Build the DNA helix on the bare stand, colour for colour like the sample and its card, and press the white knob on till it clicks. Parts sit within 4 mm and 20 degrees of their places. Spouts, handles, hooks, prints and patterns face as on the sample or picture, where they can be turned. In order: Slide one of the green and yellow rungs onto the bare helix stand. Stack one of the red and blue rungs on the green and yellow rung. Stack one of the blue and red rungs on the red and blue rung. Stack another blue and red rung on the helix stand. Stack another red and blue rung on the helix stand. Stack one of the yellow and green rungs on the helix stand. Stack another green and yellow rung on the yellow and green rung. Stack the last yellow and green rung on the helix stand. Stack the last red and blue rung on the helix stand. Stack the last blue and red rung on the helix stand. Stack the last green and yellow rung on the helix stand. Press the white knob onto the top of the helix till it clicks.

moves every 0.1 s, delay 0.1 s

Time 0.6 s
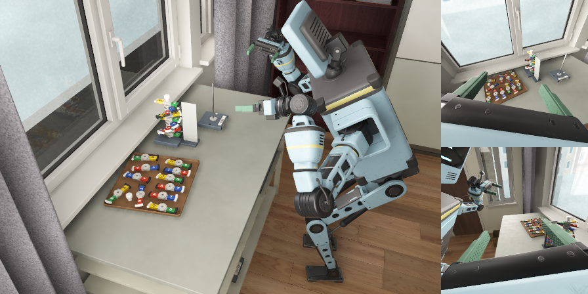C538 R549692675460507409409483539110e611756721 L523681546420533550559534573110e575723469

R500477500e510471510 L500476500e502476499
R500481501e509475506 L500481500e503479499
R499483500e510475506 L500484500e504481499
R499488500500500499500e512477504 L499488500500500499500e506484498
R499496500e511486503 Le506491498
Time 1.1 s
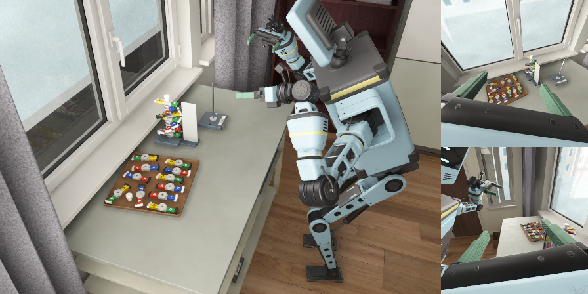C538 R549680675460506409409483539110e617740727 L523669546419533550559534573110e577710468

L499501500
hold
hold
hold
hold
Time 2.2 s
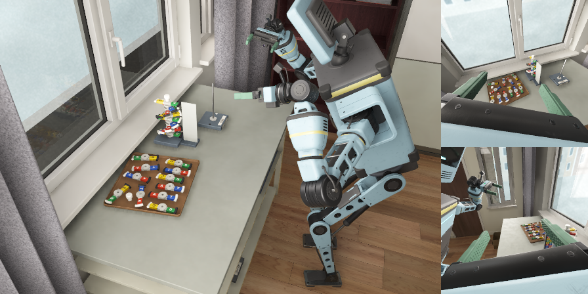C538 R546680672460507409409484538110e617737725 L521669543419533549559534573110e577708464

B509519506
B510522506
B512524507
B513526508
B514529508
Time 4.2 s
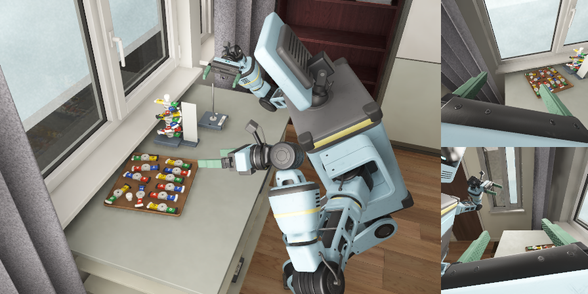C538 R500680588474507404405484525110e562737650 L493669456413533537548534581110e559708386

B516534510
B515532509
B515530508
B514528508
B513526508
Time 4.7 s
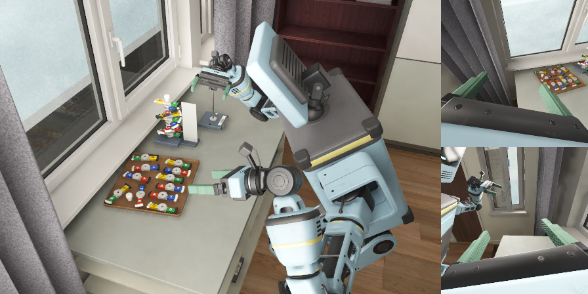C538 R490680565477507403404484522110e550737629 L488669433412533534545534583110e556708366

B511523507
B510520505
B509518505
B507515504
B506512504
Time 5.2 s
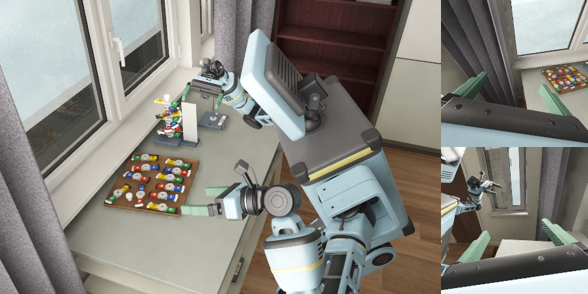C538 R483680549479507402403484519110e542737615 L485669417411533532543534584110e555708352

B505509503
B503507502
hold
hold
hold
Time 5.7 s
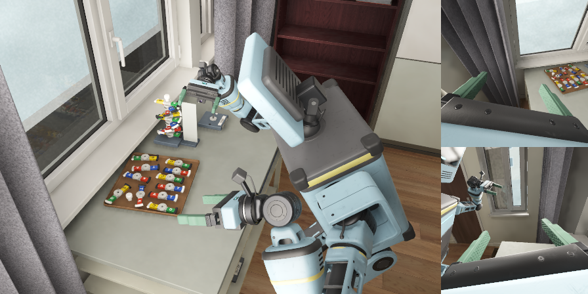C538 R481680543480507402403484518110e539737609 L483669411411533531542534584110e555708346

hold
hold
hold
hold
hold
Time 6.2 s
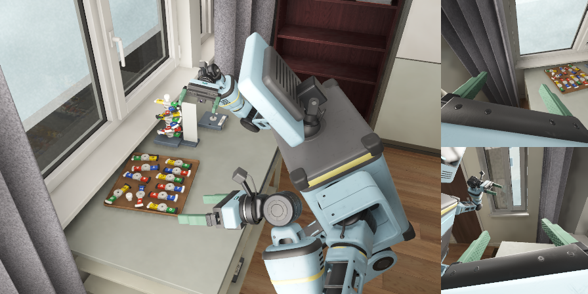C538 R481680543480507402403484518110e539737609 L484669412411533531542534584110e555708347

hold
R498502499501500501500
R496505497503500501500
R493509494505501502500
R490513492507501504500
R488518491509501505500e497493503
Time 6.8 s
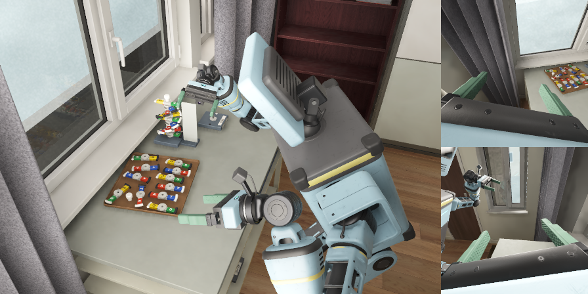C538 R479683541479512403404480518110e538736610 L484669412411533531542534584110e555708347

R486522491512501505500e498490506
R484526490514501506500e496489506
R483531490515500508500e496489505
R482535492517500509500e496488505
R482539495520499509500e496487505
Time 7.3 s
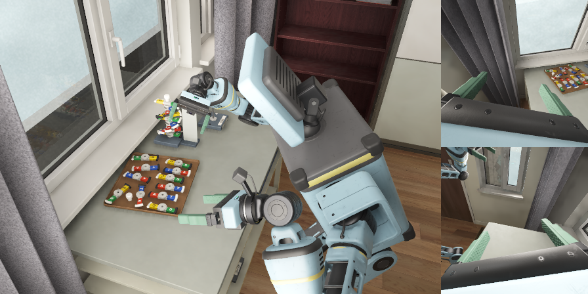C538 R470698536476532408408463512110e536731612 L484669412411533531542534584110e555708347

R483543498522498509500e497486506
R484546502523497510500e498485507
R485548507524496510500e498485507
R487550512525495510500e500485507
R489550517526494510500e501485507
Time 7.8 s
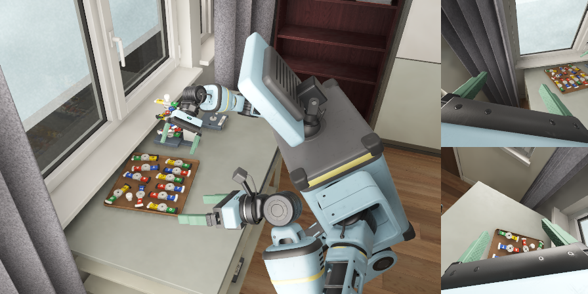C538 R461723536471562428417446487110e534724615 L484669411411533531542534584110e555708347

R491549522526492509500e501485507
R494548528526491508500e502485507
R496546532526491507500e503485507
R499544535526490506500e503486506
R501540537525489504500e504487506
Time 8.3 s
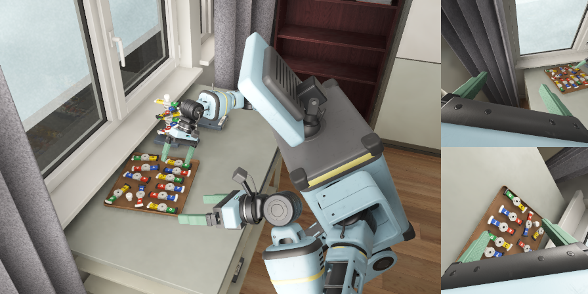C538 R457750551467585460432449447110e535715619 L484669412411533531542534584110e555708346

R503536539524489503500e505488506
R505532539522489502500e506488506
R507529538521489501500e506490505
R508524536519490500500e506493504
R508520533517490500500e506493504
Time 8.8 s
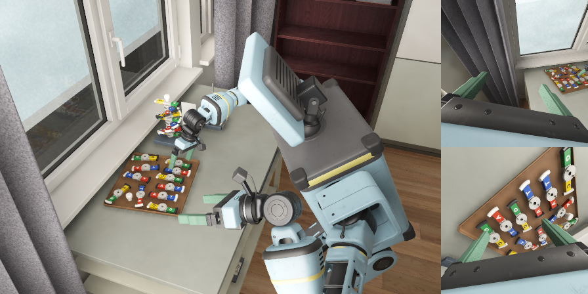C538 R459768572467594492450475417110e538709622 L484669412411533531542534584110e555708347

R508517529514491499500e504493503
R507514525512493499500e504494503
R506510520510494499500e503496502
R505507515507496499500e502497501
R504505510505498499500
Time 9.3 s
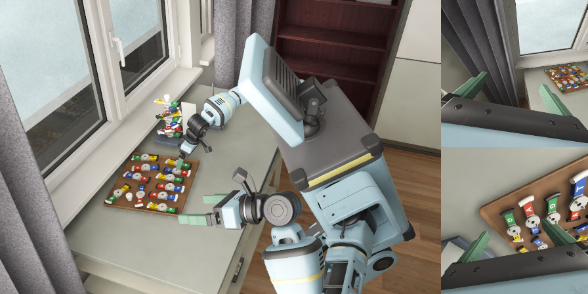C538 R462776586468594510462497407110e541706624 L484669412411533531542534584110e555708347

R502503505
R501501502
R500500500500500500500
hold
hold
R500500500500500500460
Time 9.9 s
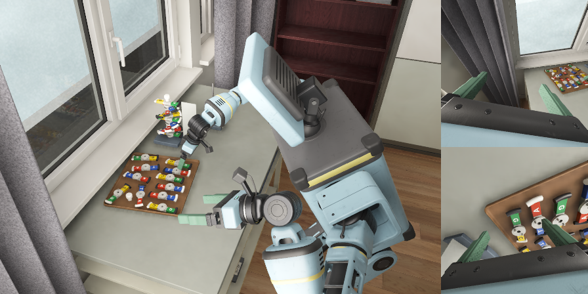C538 R463777588468594513464500407110e541705624 L484669412411533531542534584110e555708347

R500500500500500500460
R500500500500500500460
R500500500500500500460
R500500500500500500461
hold
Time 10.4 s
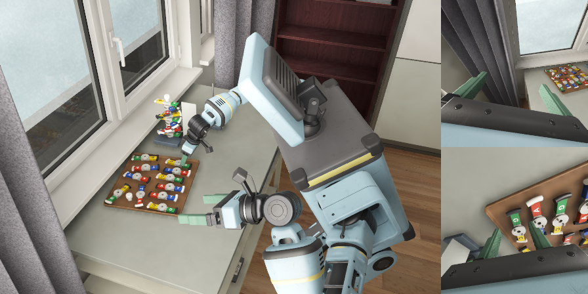C538 R463777588468594513464500407049e541705624 L484669412411533531542534584110e555708347

hold
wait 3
R498504498
R497509497499499501500
R497513498
R498514500
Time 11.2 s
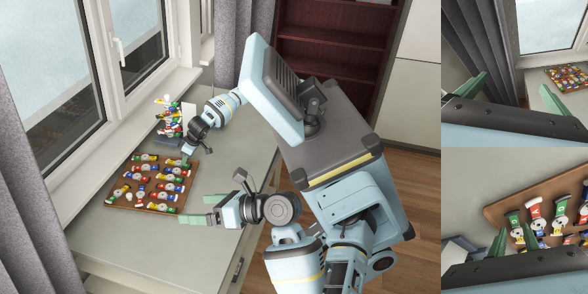C538 R462779587468594512464499407032e540706624 L484669411411533531542534584110e555708347

R500511499
R501507500
R500504500
hold
hold
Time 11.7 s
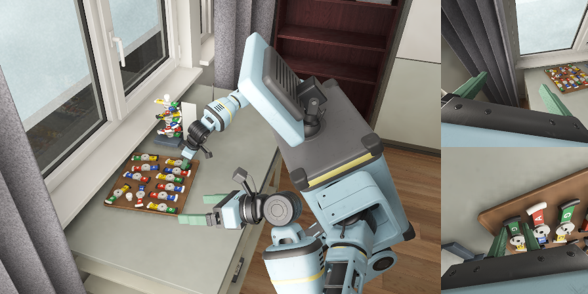C538 R462784587467594511464499407032e540708623 L484669412411533531542534584110e555708347

R500500500500500500468
hold
hold
hold
hold
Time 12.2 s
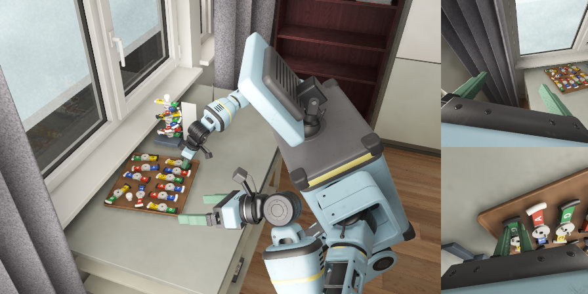C538 R462784587467594511464499407017e540708623 L484669412411533531542534584110e555708347

hold
R500493500
R500484500
R501473502500504500500
R503464504500508500500
R507456508500512500500
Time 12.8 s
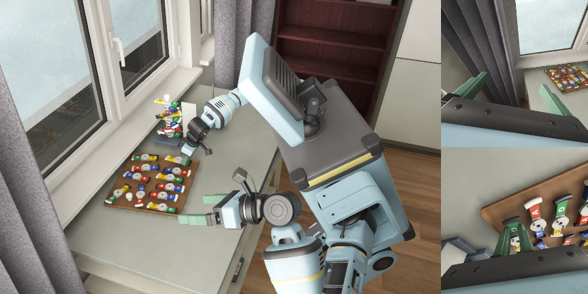C538 R462778587467594512462499407017e541706624 L484669412411533531542534584110e555708347

R512450510500515500500
R518450511500516499500
R522452511500517499500
R527455512500517500500
R531457513500517500500
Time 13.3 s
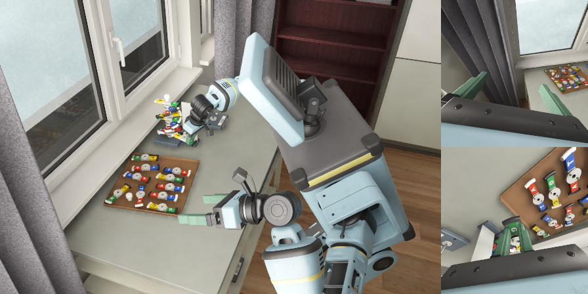C538 R470751593472594520438499421017e547696627 L484669412411533531542534584110e555708347

R534459514500517499500
R535461514500516499500
R535462517500517500500
R534464521500518500500e529486501
R530470527500519499500
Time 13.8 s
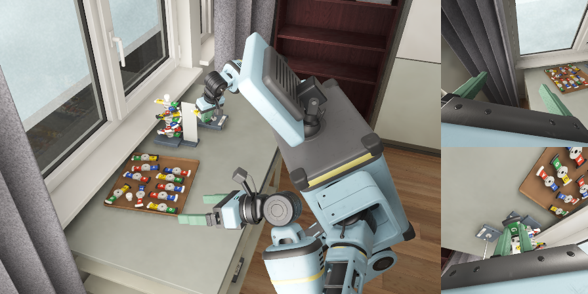C538 R488729601480594528417498445017e562684630 L484669412411533531542534584110e555708347

R525476532500519499500
R521482537500519500500
R517488542500518500500
R512495547500518500500
R507501551500518500500
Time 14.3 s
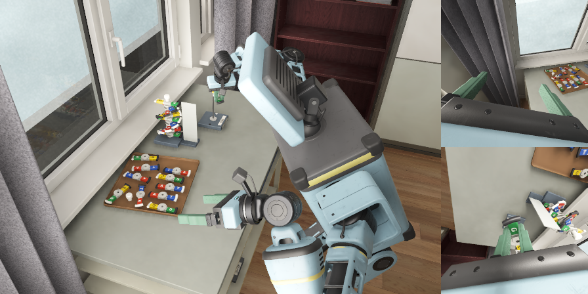C538 R501717620491594533403499477017e577678630 L484669411411533531542534584110e555708346

R503506553500517500500e503498499
R501510553501516500500e497504501
R500511553501516500500
R499510552501516500500
R499510547501514500500
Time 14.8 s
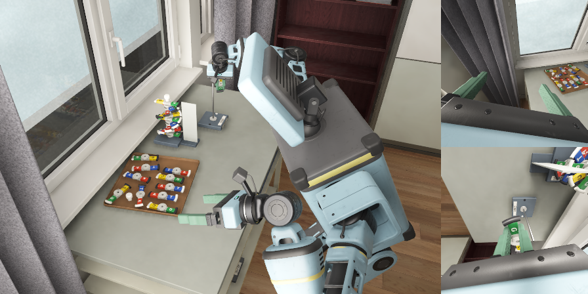C538 R502720649502594533401499510017e578678630 L484669412411533531542534584110e555708347

R499509540501512500500
R499506529501509500500
R499504519501505500500
R499502509500502500500
hold
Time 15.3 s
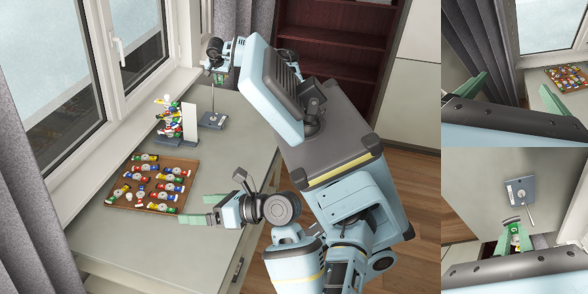C538 R502724668509594532405499530017e571680630 L484669412411533531542534584110e555708346

hold
hold
hold
R495501501
R489502502
R482502503
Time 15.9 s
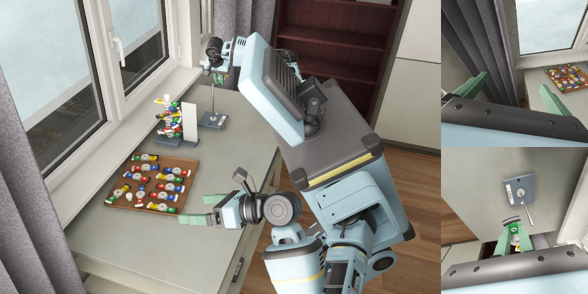C538 R501724669509594532405499531017e569681630 L484669412411533531542534584110e555708347

R478503503500501501500
R481503503
R487502502
R493503501
R498505500
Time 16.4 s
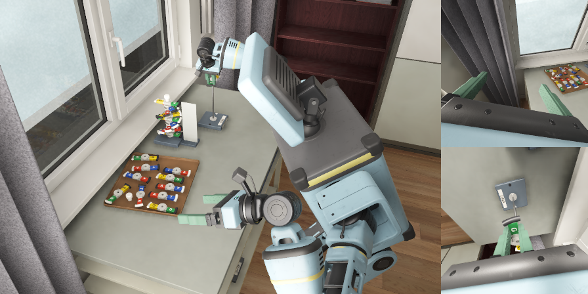C538 R492726670509595531405499532017e559686630 L484669412411533531542534584110e555708347

R500506500
R500507500
hold
hold
hold
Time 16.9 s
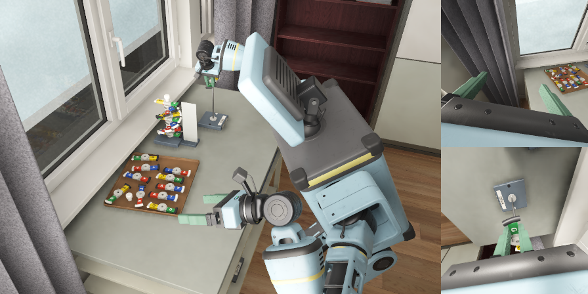C538 R491728670509594532405499532017e559686630 L484669412411533531542534584110e555708347

R500512500
R500525499
R500537499
R499545500
R499550499
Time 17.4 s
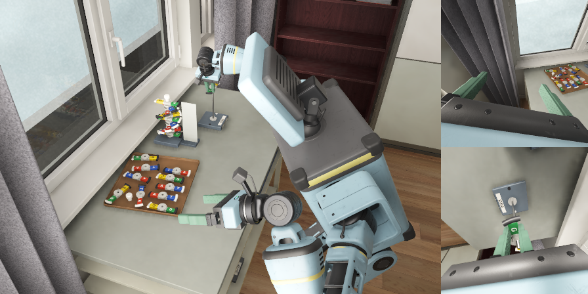C538 R491738670509594532405499532017e560686630 L484669412411533531542534584110e555708347

R499551499
R499551499
R499550499
R500543499
R500533499
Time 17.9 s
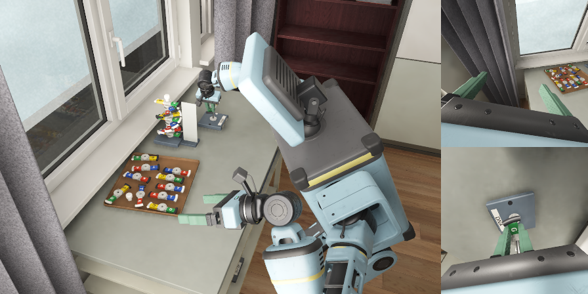C538 R491769671510594532405499532017e554693629 L484669412411533531542534584110e555708346

R499522499
R499513499
R499508499
R499506499
hold
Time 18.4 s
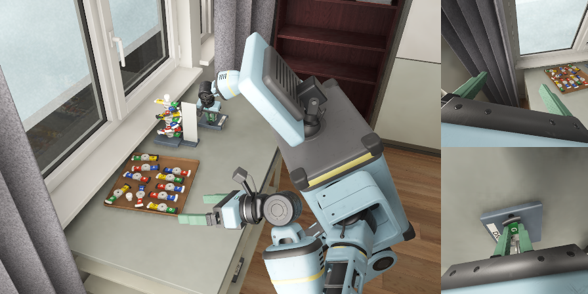C538 R491778671509594532405498532017e552696629 L484669412411533531542534584110e555708347

hold
hold
R500500500500500500500
hold
hold
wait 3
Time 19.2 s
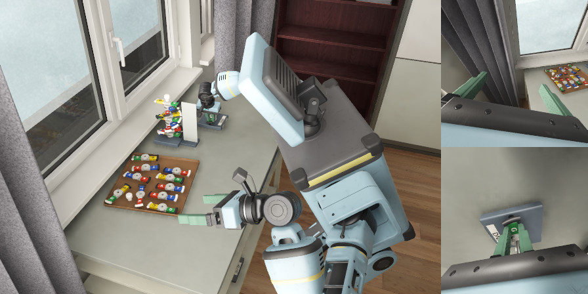C538 R491778671509594532405498532017e552696629 L484669412411533531542534584110e555708346

hold
hold
R500500500500500500515
hold
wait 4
R499494498499500500500
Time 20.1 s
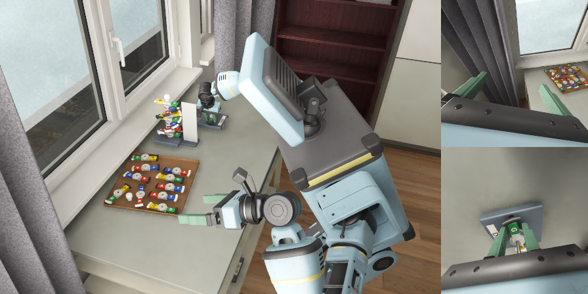C538 R491779671509594532405498532032e552696629 L484669412411533531542534584110e555708347

R499487495498501500500
R500478490497504501500
R501472483495508502500
R508476470493512503500
R516486458492514504500
